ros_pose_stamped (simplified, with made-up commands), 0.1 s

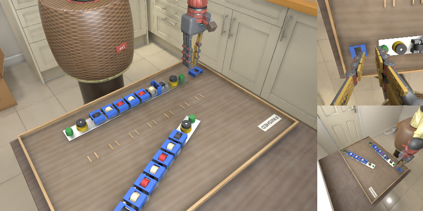R 515 65 83, -2 -3 -100, -29 -96 3, 24. Base. Camera 940 -641 599, -48 57 -67, 78 63 -2
pose: {position: {x: 0.5145, y: 0.0648, z: 0.0832}, orientation: {x: 0.989, y: -0.148, z: -0.005, w: 0.017}}
gripper: {position: 0.0244}
base: {forward: 0.0000, left: 0.0000, turn_left: 0.000}

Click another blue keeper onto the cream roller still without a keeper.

pose: {position: {x: 0.5100, y: 0.0496, z: 0.0855}, orientation: {x: 0.968, y: -0.247, z: 0.000, w: 0.051}}
gripper: {position: 0.0593}
base: {forward: 0.0001, left: 0.0000, turn_left: 0.000}
